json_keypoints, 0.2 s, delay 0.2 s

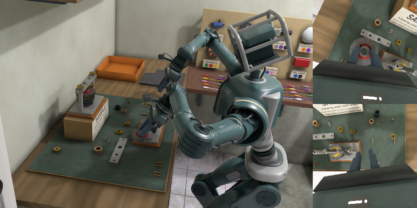R 438 -90 193, 46 14 -87, 29 -96 0, 24. L 414 259 161, 53 18 -83, 31 -95 -1, 32. Base. Camera 134 1255 825, 20 -86 -46, -96 -27 8
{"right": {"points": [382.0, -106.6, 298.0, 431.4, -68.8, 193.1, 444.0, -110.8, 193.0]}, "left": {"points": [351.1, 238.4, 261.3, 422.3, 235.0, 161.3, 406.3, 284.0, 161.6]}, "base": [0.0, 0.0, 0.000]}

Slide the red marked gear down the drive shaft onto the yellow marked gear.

{"right": {"points": [430.2, -181.6, 245.0, 456.5, -130.9, 134.1, 487.3, -191.3, 134.6]}, "left": {"points": [358.4, 166.8, 322.0, 426.0, 172.7, 222.4, 420.9, 193.5, 222.5]}}
